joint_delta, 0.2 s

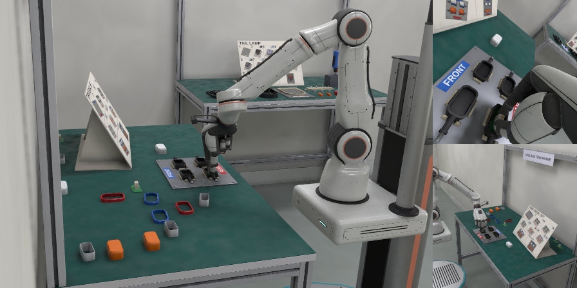R joints 14 0 130 -64 63 93, 436 -225 837, -1 0 -100, -6 -100 0, 0, tips 22 51 177, 23 81 178, 9 64 89, -14 61 79, -31 59 72. Torso joints 389. Base. Camera 966 1349 1459, -31 -90 -31, -95 31 4

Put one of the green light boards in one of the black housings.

R500501500500499501499t500501499i500499500m500500500r499500500l501500500 B500500500
